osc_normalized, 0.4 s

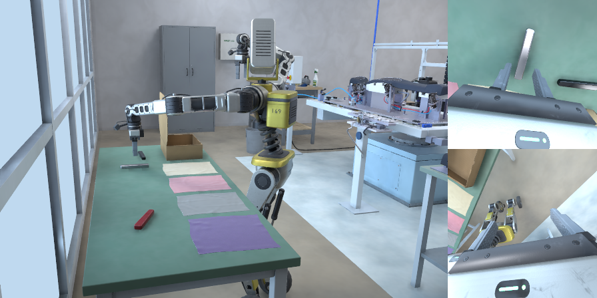R 268 -302 431, 0 0 -100, 0 -100 0, 110. L 576 316 82, 0 0 -100, 64 -77 0, 45. Base. Camera -593 1847 580, 40 -88 -25, -91 -41 2

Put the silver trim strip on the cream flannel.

[0.000, 0.000, 0.000, 0.000, 0.000, 0.000, -1.00, 0.018, -0.004, -0.266, 0.000, 0.000, 0.000, 0.18, 0.000, 0.000, 0.000]
